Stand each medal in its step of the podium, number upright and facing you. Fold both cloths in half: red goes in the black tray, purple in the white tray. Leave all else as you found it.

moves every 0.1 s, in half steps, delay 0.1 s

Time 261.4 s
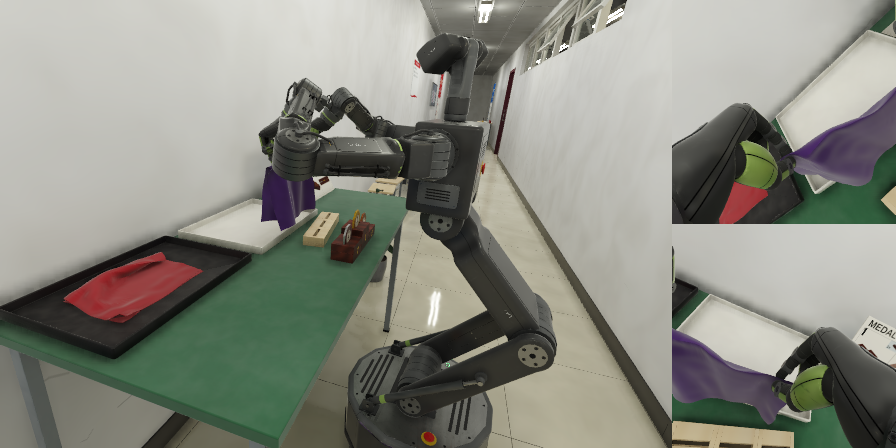C519 R477550557490597480410500543000t516540624i516555625m506544567r490542559l478541554e545531615 L459548518498600496590501457000t515460623i516445624m507455562r489457556l478458551e482530438

hold
hold
hold
hold
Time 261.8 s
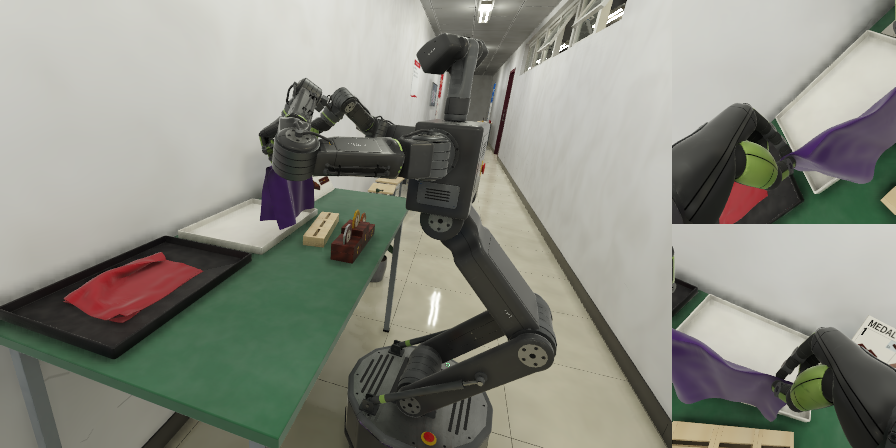C519 R477550557490597480410500543000t516540624i516555625m506544567r490542559l478541554e545531615 L459548518498600496590500457000t515460623i516445624m507455562r489457556l478458551e482530438

hold
hold
hold
hold
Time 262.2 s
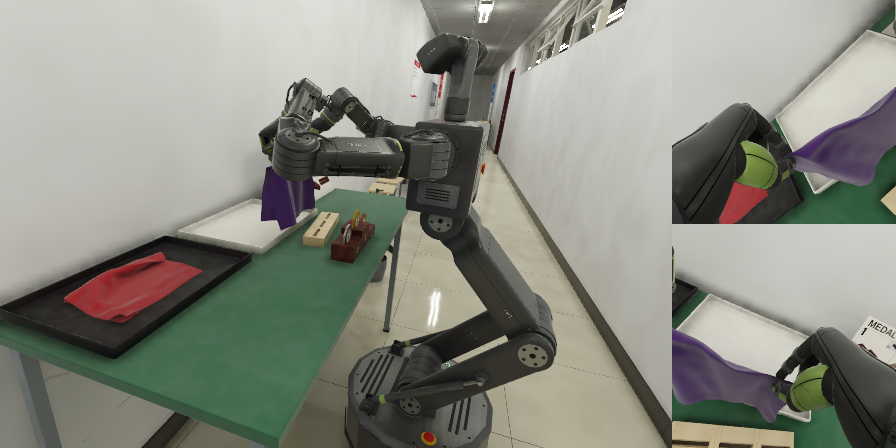C519 R477550557490597480410500543000t516540624i516555625m506544567r490542559l478541554e545531615 L459548518498600496590500457000t515460623i516445624m507455562r489457556l478458551e482530438

hold
hold
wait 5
R496498513500498500500 L501498511500498500500
R490500526501496501500 L495500523501496501500
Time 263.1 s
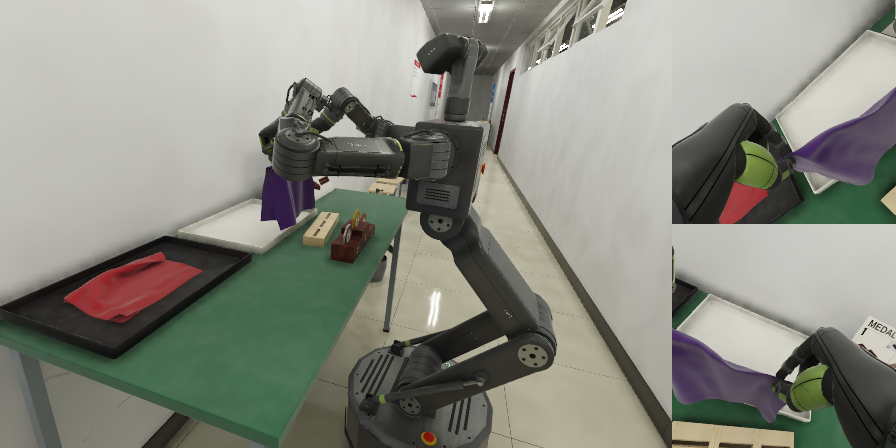C519 R477550557490597480410500543000t516540624i516555625m506544567r490542559l478541554e545531615 L458548518498600496590500457000t515460623i516445624m507455562r489457556l478458551e482530438

R481502545500492503500 L492502539500492503500
R473502557502490504500 L487502550502490504500
R468506562502488504500 L484506556502488504500
R465514563500488506500 L483516555502486504500
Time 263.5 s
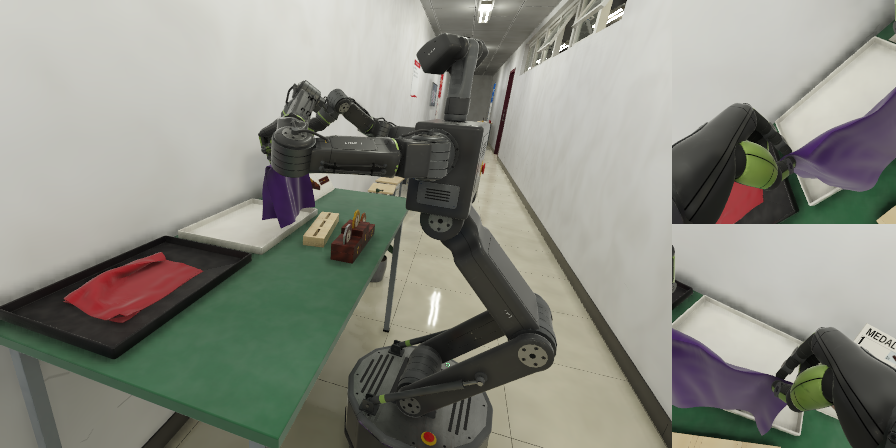C519 R472551567490598480407498537000t516540624i516555625m506544567r490542559l478541554e548533619 L456549527496600497593502462000t515460623i516445624m507455562r489457556l478458551e480530446

R468532550502492507500 L479532543502490507500
R473548532505496510500t500504499i501496499 L479548529505496510500
R477558517505498510500t500502499i501497499m500500499 L478558515505500510500
R476560508503500511500 L479562508503500511500
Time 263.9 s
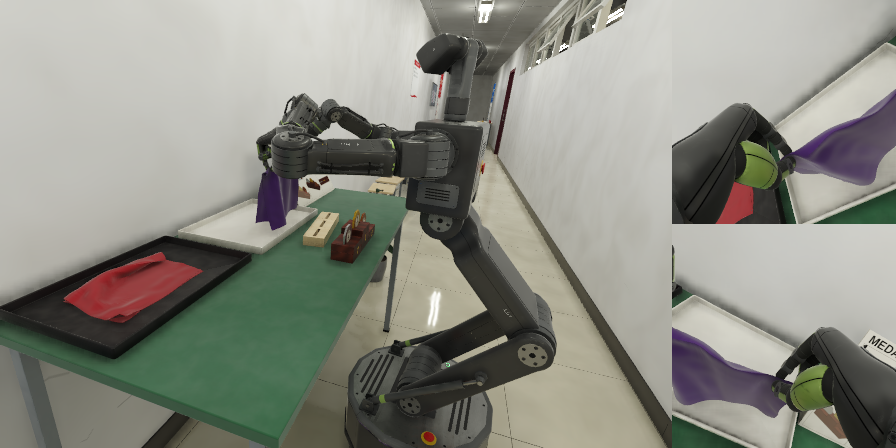C519 R464560576486597482406492532000t516540624i516555625m506544567r490542559l478541554e552538622 L450558535492600499594508468000t515460623i516445624m507455562r489457556l478458551e478533454

R472560510503500511500e504530498 L473560508503500511500
R467556513505500513500i500497499 L468556511505500513500
R460550515505500515500m500500501 L461552513505500515500e503524500
R455546513504500517500t500504499 L455548513505500515500
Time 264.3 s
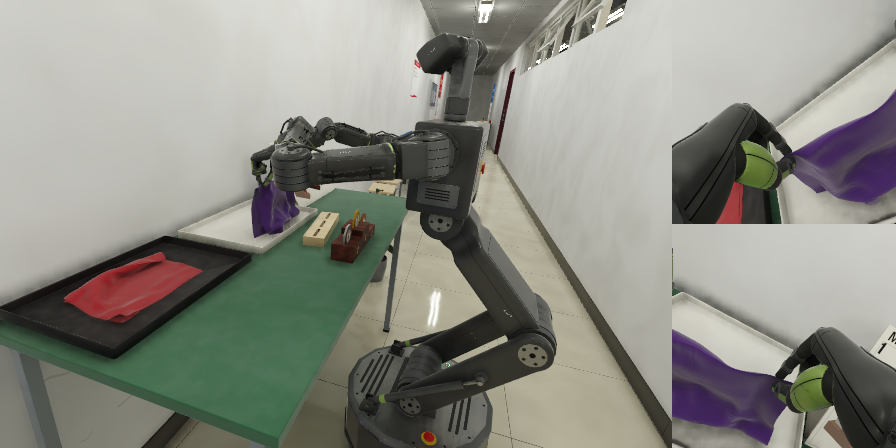C519 R457572579478596484406484531000t516539623i517555625m506544566r490542559l478541554e554545622 L443571538483599501593516468000t515460623i516445624m507455562r489457556l478458551e479541453

R457546515505500515500 L454544515505500515500
R457548515505502515500t500505499i501495499m500500499 L457546515505500515500
R457546515504502514500t500506498i501494498m500501498r500500499l501500499 L458548516506500514500
R458548516503500511500t500507498i501493498m500501498r500500498l500501498 L458550513505500513500
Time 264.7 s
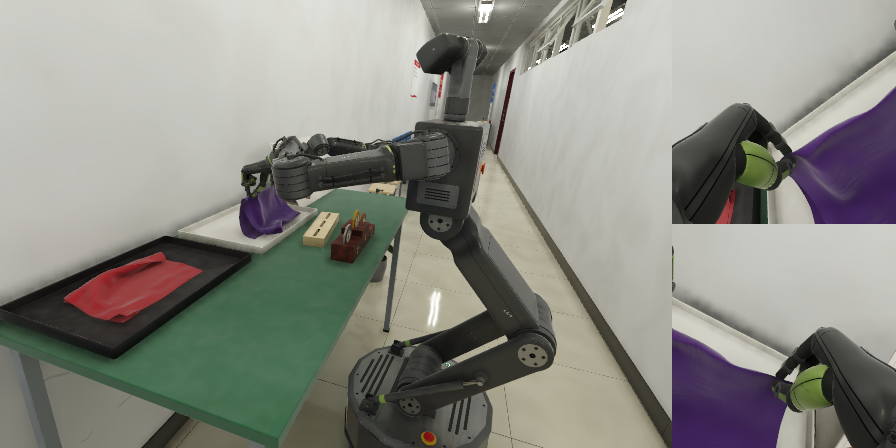C519 R446583582467594487409472531000t516540624i517555625m507544566r490542559l478541554e552553619 L433581541473596505591527469000t515460623i516445624m507455562r489457556l478458551e479546454

R460552515505500510500t500508497i501491497m500501498 L461552513503500511500
R462554515505500510500t500509497m500500498r499501498 L464552513503502508500
R464552513502500510500i502490496l500500499 L462552512503500508500e505524521
R462552515502500510500 L462552512503500508500e505522524
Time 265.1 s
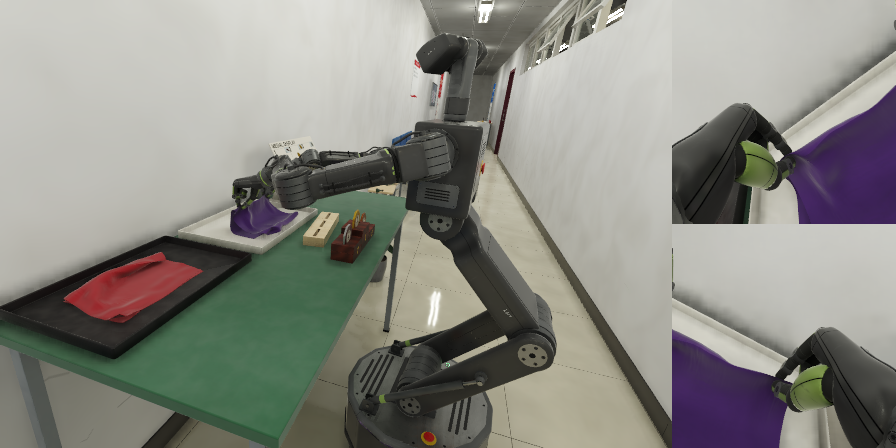C519 R437595586461592490411466530000t516540624i516554625m507545564r490543557l478542552e550559613 L423593544466594507589534470000t515460623i516445624m507455562r489457556l478458551e481553457

R460550515502502510500m500500499 L461552513505500510500e507526528
R458548513503502508500t500510497 L460550515503500508500
R454534515503500506500 L453534516502500507500
R451522518 L451522518
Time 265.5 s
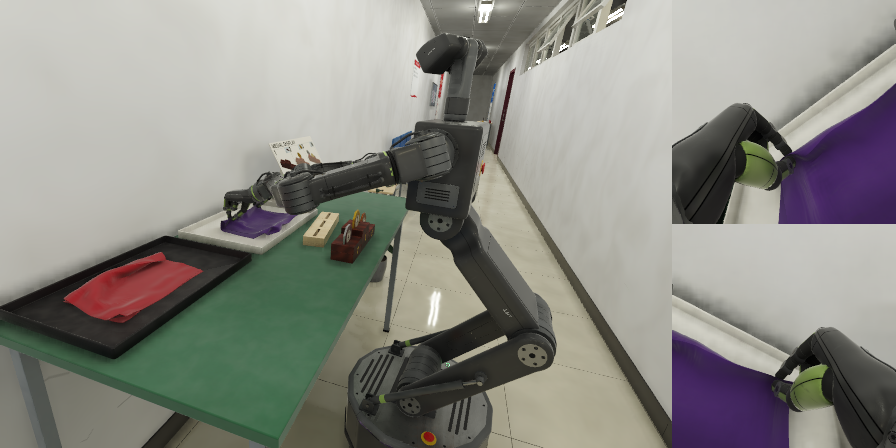C519 R428606588456589491413460529000t516540624i517555625m507545563r489543556l478542551e545563605 L414604548461592509587540470000t515460623i516445624m507455562r489457556l478458551e482558463

R458510516 L460510515
R474502511 L472502510
R489496506500502503500t500508497i501491497 L487496505
Rt499504499i500495499
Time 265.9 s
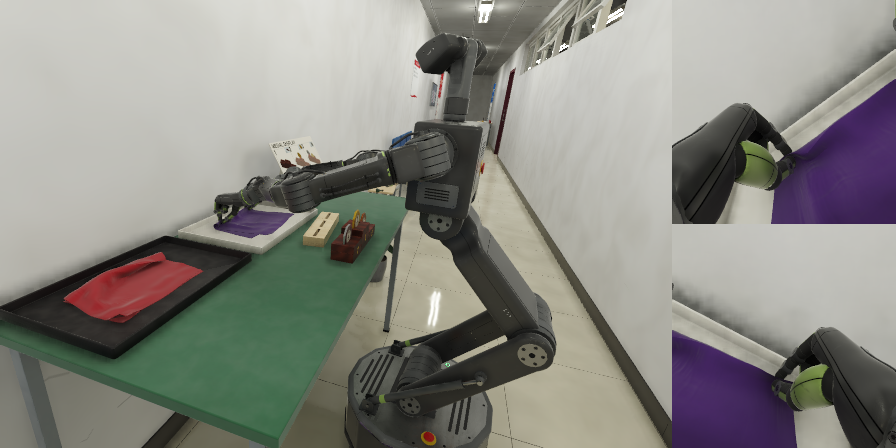C519 R419609591456589491413460529000t516540624i517555625m507545563r489543556l478542551e537560594 L405607550460591509586541471000t515460623i516445624m507455562r489457556l478458551e483559471

Rt499503499i500496499m500500502r500500501l501500501 L503496500
Rt500504499r500499502l501499502
Ri501495499m500499503
Rr500499502
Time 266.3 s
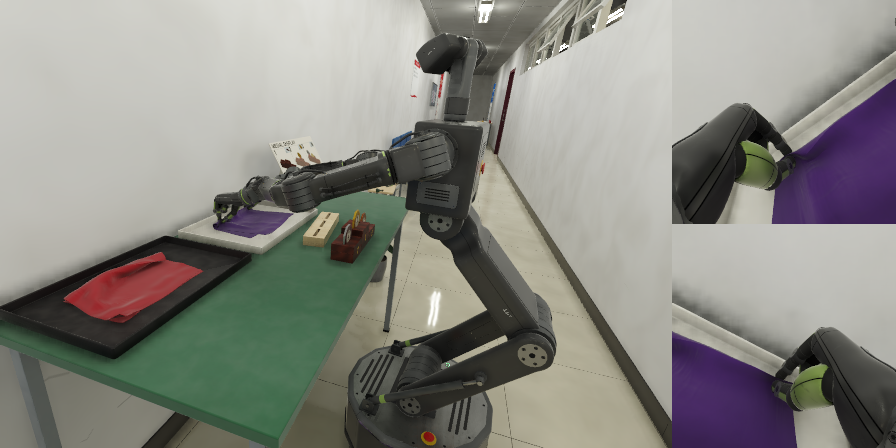C519 R419609592455589492414459529000t516539624i516555625m507545565r490542558l478541552e536559593 L405607550460591509586541471000t515460623i516445624m507455562r489457556l478458551e483559472

Ri501495498
R507498495t500506498m500500501l500500501 L503498497
hold
R504496498
Rt500505499l501500500
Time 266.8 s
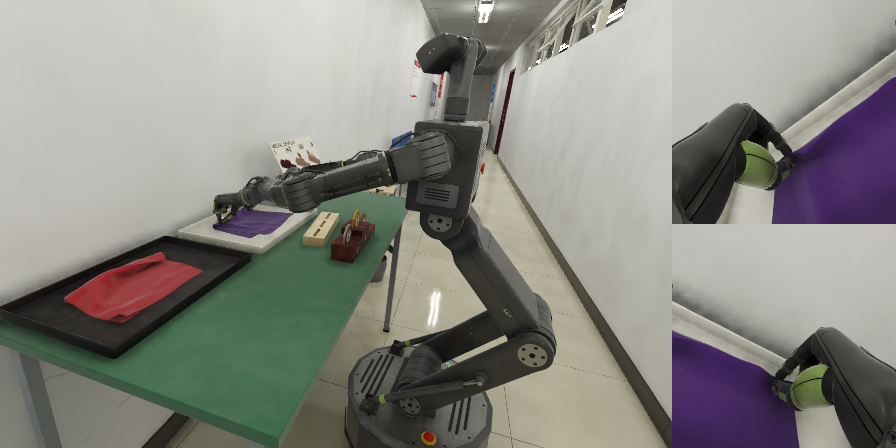C519 R419609591455589492414459529000t516540624i516555625m507544567r490542559l478540554e537560593 L405607550460591509586541471000t515460623i516445624m507455562r489457556l478458551e483559471

hold
hold
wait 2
R503496500t499501500i500497500m500500501l500500501 L500494500t501496499i501506498m500500501r500501500
R500492500t499481503i499517503m500500502r500500502l500500502 L499492501t500504500i500498500m500502503r500501502l501502502
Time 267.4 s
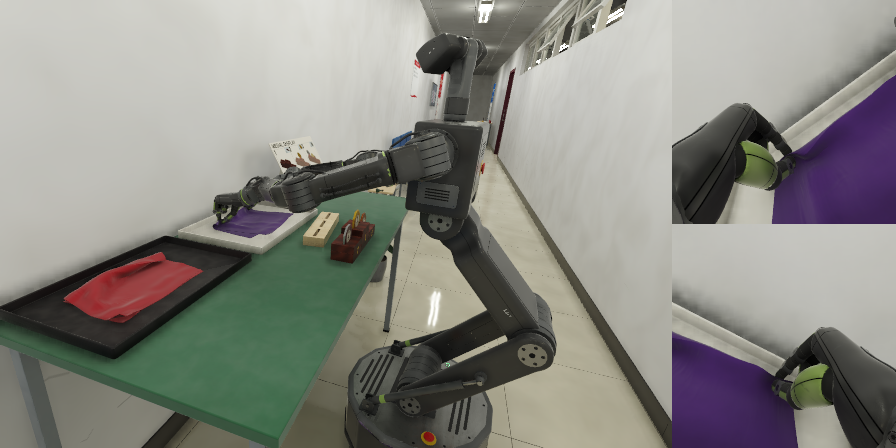C519 R419609591455589492414459530000t516540624i516556626m507544567r490542559l479540554e537560593 L405607550460591509586541471000t515460623i516445624m507455562r489457556l478458551e483559471

R497488500t499458501i498538501m500498504r501498504l500499504 L494490503t500513501i499488501m499502508r500501505l501502506
R496486502t500454498i498543498m500498504l500500503 L494486503t500517502i499484502m499501510r500502506
R497480503t500466496i500532495m500499504r500498503l500500502 L493480502i499487501r500501504l500501503
R497476503t501478495m499501504r500500502l500500502 L496476502m500499503l500500502
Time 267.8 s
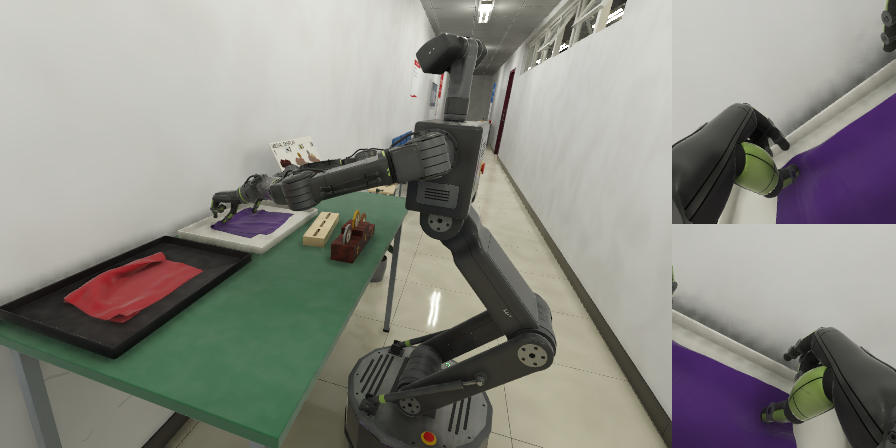C519 R417607592455589492414459529053t515500626i514596626m507542571r491540563l478540557e535558591 L404605551460591509586541471014t515474624i516432625m506457572r490459562l478460556e483558472

R503470500r500501503l501499502 L501474501m500500502r500500502
R510462498t500498500m500501501r500501502e507484528 L508468497m500500501l501500502
R517444499500500500500 L522458490r500500502e490478478
R522428496 L535448488r500500502
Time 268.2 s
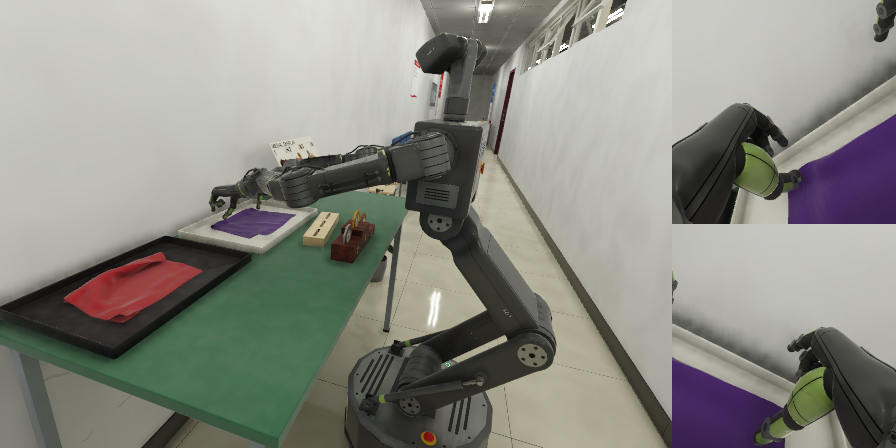C519 R417600592455589492414459529074t515486622i515605624m506543574r490540566l479539560e535555594 L404599550460591509586541471020t515478625i515429625m506457574r490459564l478461558e482556472

R534424493 L547456484498500493500l500500501
R542426492499500499500t500501500 L556472480496500486500r500501501
R556434492498502490500 L563494479493500480500
R567440488496506483500 L570508477490500478500
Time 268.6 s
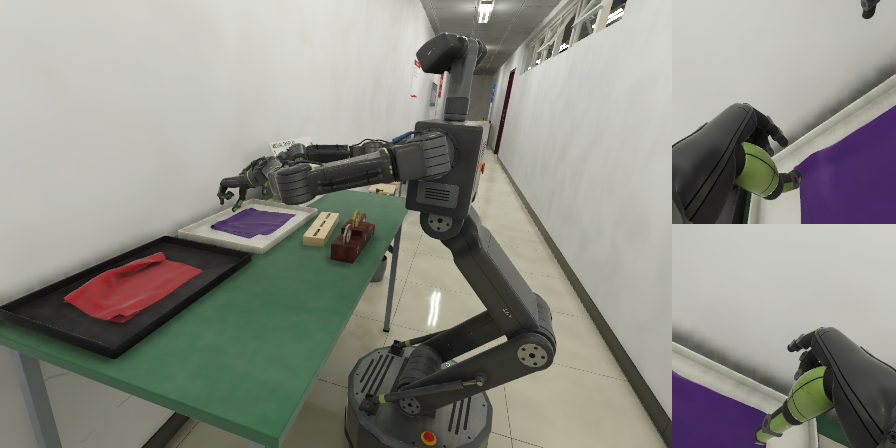C519 R424585591456589492413460530072t515487623i515606624m506543574r490540566l479539560e541551606 L414592547466594508589535470020t515478625i515429625m506457574r490460566l478461559e480552463

R576450485495508479500e526466543 L574518475492500476500e499496477
R581458485495508479500e524466538 L572520474493500478500e500498476
R583464486495508479500e524470533 L572522474493500478500e502502477
R583464486495508479500 L572522474493500478500e503504479
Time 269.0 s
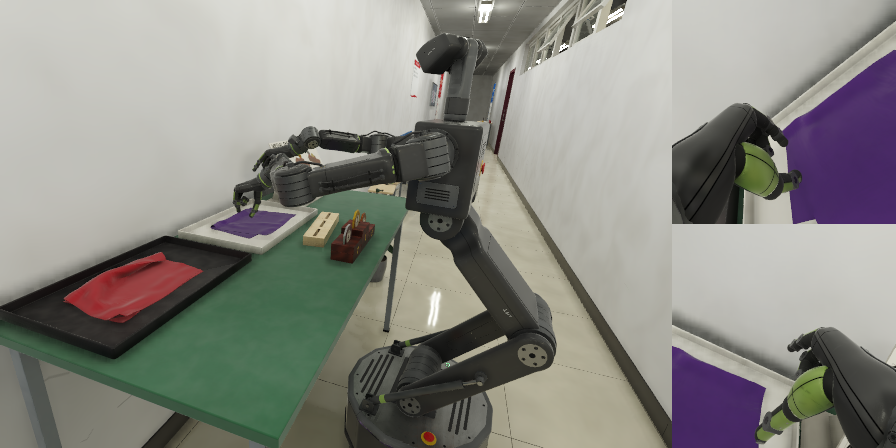C519 R441575588468594491411473537072t515488623i515606624m506543574r490540566l479539560e547544616 L430596541481598502593519468020t515478625i515429625m506457574r490460566l478461560e480551457

R580464486495506479500 L568522475492500479500
R574466487496506480500 L563518479492500482500
R556474489496504483500 L547512484495500485500
R538484491497502489500 L531508490497500489500
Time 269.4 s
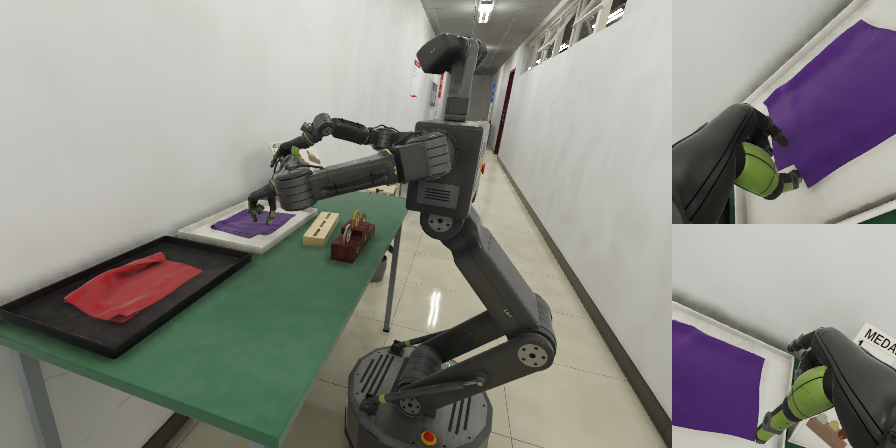C519 R458568586480598490410486542072t515488623i515606624m506543574r490540566l479539560e552539622 L445601536495600497595504468020t515478625i515429625m506457574r490460566l478461560e481552453

R520492496 L515504495
R507496498
hold
R501498499
hold
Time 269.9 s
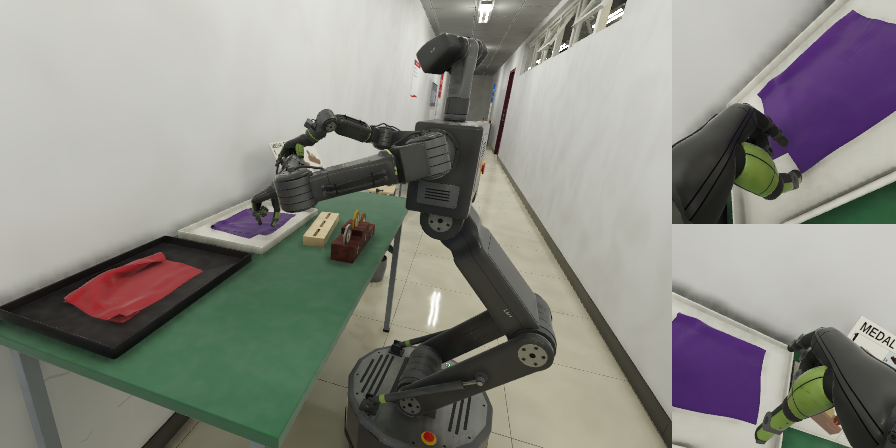C519 R461566585484598489410490543072t515488623i515606624m506543574r490540566l479539560e554538623 L447602535499600496595500468020t515478625i515429625m506457574r490460566l478461560e481553452

hold
R500498500500502500500 L503498500
R499498501
R500498500500500500500
hold
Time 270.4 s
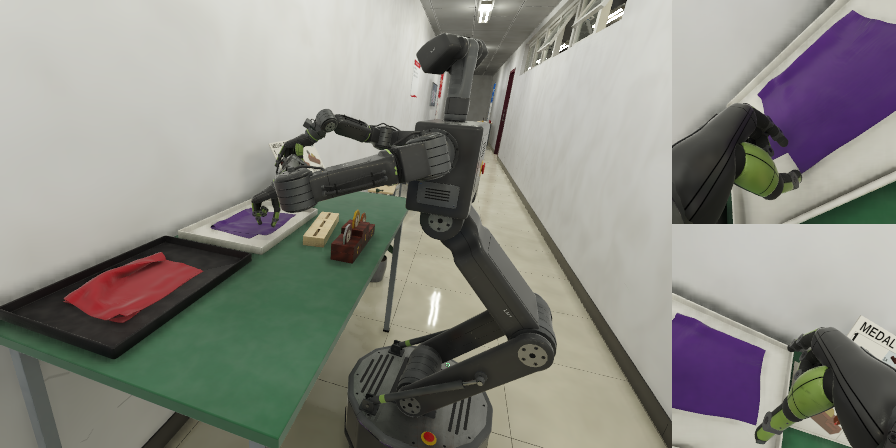C519 R461566585484598489410490543072t515488623i515606624m506543574r490540566l479539560e553538623 L447602535499600496595500468020t515478625i515429625m506457574r490460566l478461560e481553452

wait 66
Lt500496500i500502500
L503502500t500494500i500504500
L504504501500500497500t500494500
L504506501498500496500t500495500i500504500
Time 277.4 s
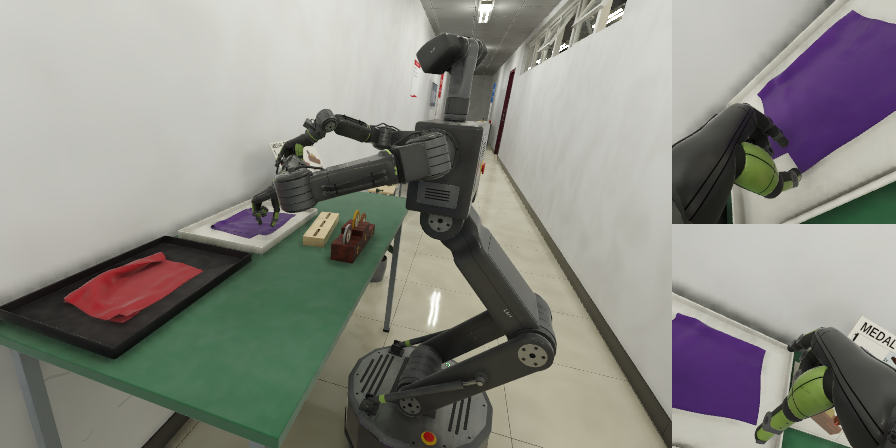C519 R461566585484598489410490543072t515488623i515606624m506543574r490540566l479539560e553538623 L448602535499600496595500468016t515475625i516431625m506457574r490460566l478461560e481553452

L504508501498500496500t500495500i500504500
L504510501497500494500t500495500i500504500
L504510501498500493500t500495500i500504500
L504510501500500494500t500495500i500504500
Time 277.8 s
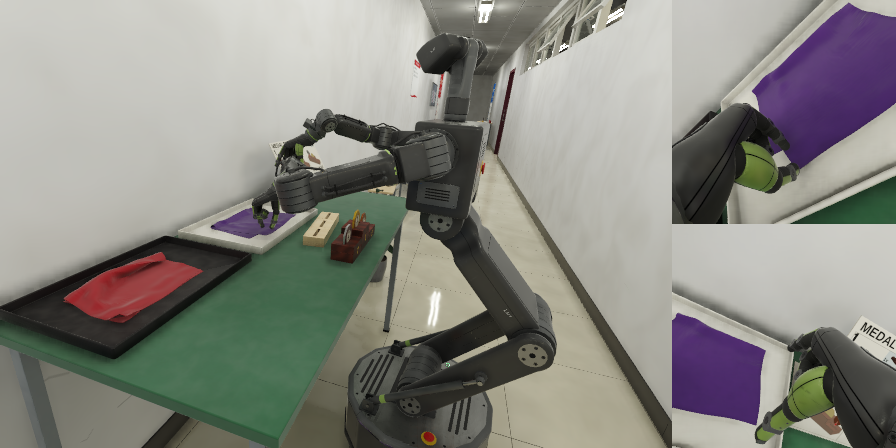C519 R461566585484598489410490543072t515488623i515606624m506543574r490540566l479539560e553538623 L448605535503600495595496468007t516468625i516435625m506457574r490460566l478461560e482554453

L504510501498498496500t499495500i500504500
L504508501498498496500t499495500i500505500
L504506501498500496500t499495500i500505500
L503502500t500495500i500505500
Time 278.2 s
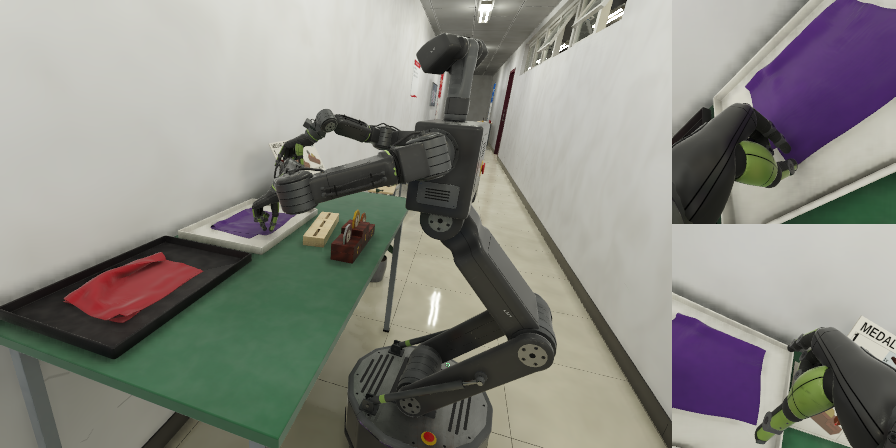C519 R461566585484598489410490543072t515488623i515606624m506543574r490540566l479539560e553538623 L449607536507600494595491469000t515462625i516440625m506457574r490460566l478461560e482555454

L503500500t500496500i500505500
Li500505500
Lt500498499i500503499
Lt501492497i501507497m500500499r500500499l501500499
